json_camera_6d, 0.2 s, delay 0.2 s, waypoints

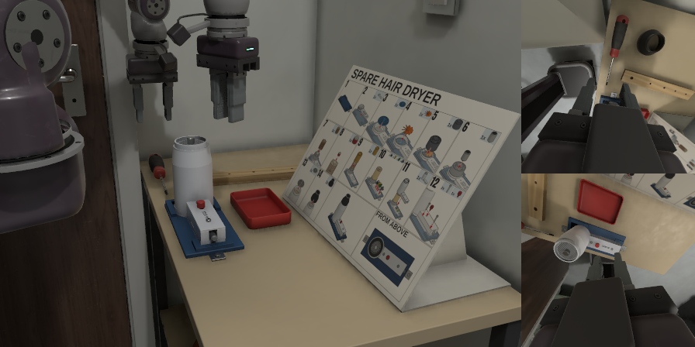R -53 -101 864, 0 93 36, 75 24 -62, 24. L -222 -123 1086, -5 90 44, 94 -11 32, 47. Base. Camera 429, 0 -94 -35
{"right": {"position": [-0.053, -0.101, 0.864], "rotation": [0.661, -0.267, 0.702, 0.750, 0.240, -0.616], "gripper": 0.024}, "left": {"position": [-0.222, -0.123, 1.086], "rotation": [-0.335, -0.426, 0.841, 0.941, -0.106, 0.321], "gripper": 0.047}, "base": [0.000, 0.000, 0.000]}

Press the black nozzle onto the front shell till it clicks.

{"right": {"position": [0.017, -0.081, 0.798], "rotation": [0.661, -0.269, 0.701, 0.751, 0.233, -0.618], "gripper": 0.024}, "left": {"position": [-0.173, -0.130, 1.172], "rotation": [-0.485, -0.472, 0.736, 0.870, -0.171, 0.463], "gripper": 0.056}, "base": [0.000, 0.000, 0.001]}
